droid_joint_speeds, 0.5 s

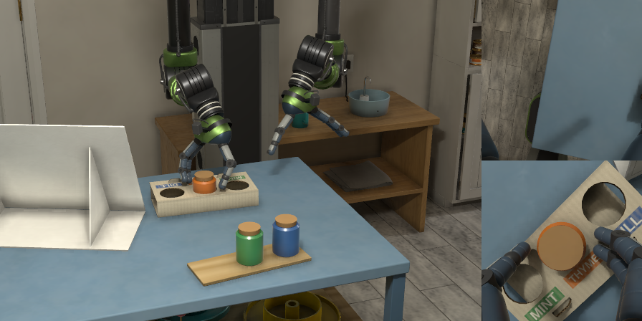R joints 8 -9 120 21 -70 116, 510 -280 64, 31 -30 -90, -69 -73 0, 76, tips 0 -47 145, 12 46 146, -12 46 147. L joints -30 -1 120 19 -83 122, 466 2 94, 33 10 -94, 11 -99 -7, 126, tips 0 102 127, 12 -103 129, -12 -102 129. Torso joints 671. Base. Camera 2184 -733 807, -88 29 -37, 31 95 -1

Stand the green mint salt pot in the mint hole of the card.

[-0.01, 0.16, 0.19, -0.04, -0.33, 0.14, 0.39, 0.000, 0.000, 0.000, 0.000, 0.000, 0.000, 0.000, 0.000, 0.000, 0.00, 0.00, 0.00, 0.00, 0.00, 0.00, 0.00, 0.000, 0.000, 0.000, 0.000, 0.000, 0.000, 0.000, 0.000, 0.000, 0.000, 0.000, 0.000, 0.000]
